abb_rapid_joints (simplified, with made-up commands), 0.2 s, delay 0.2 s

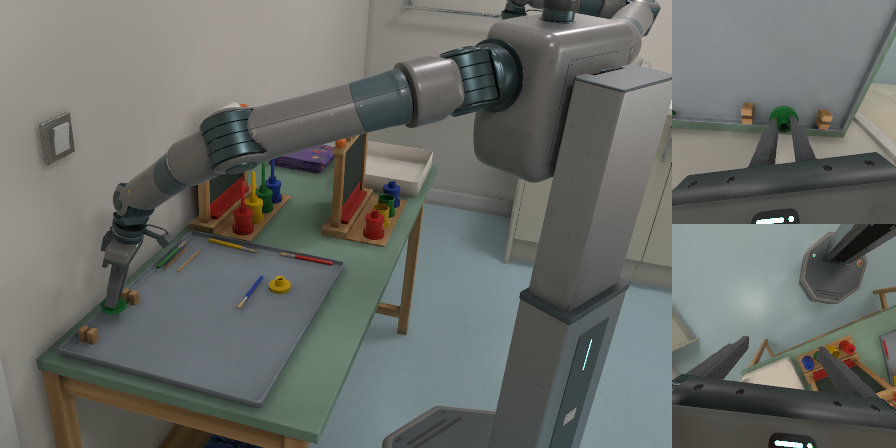R joints 105 75 -92 131 -79 97 -123, 423 -383 1190, 0 0 -100, 0 100 0, 128. L joints 63 67 -102 60 86 -42 48, 561 746 823, 18 19 -96, -74 68 0, 22. Torso joints 851. Base. Camera -676 1199 1671, 66 -59 -46, -64 -76 6
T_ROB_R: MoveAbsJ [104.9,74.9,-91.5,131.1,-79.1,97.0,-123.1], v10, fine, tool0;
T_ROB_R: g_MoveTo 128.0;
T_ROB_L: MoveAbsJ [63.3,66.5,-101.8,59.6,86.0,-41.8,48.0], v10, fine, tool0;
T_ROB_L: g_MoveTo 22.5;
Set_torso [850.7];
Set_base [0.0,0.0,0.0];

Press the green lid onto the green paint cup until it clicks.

T_ROB_R: MoveAbsJ [105.0,74.8,-91.5,131.0,-79.0,97.0,-123.2], v10, fine, tool0;
T_ROB_L: MoveAbsJ [70.4,71.6,-104.7,84.4,70.5,-49.3,64.9], v500, fine, tool0;
T_ROB_L: g_MoveTo 0.0;
